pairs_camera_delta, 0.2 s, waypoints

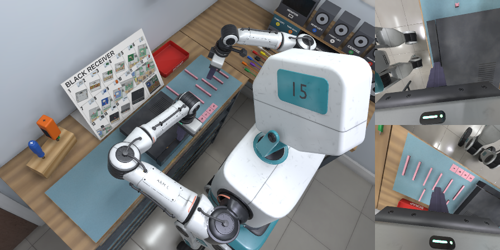R 103 -224 1254, -22 45 87, -32 81 -50, 0. L -30 51 1142, -14 48 86, -77 -60 21, 0. Base. Camera 1109, 14 -48 -87

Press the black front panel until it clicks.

R: position x=+0 y=+0 z=+0 rotation rx=-0.2 ry=+0.3 rz=+0.1 | L: position x=-13 y=-6 z=-69 grip=+40 | base forward=-1 left=+0 turn_left=+0.0
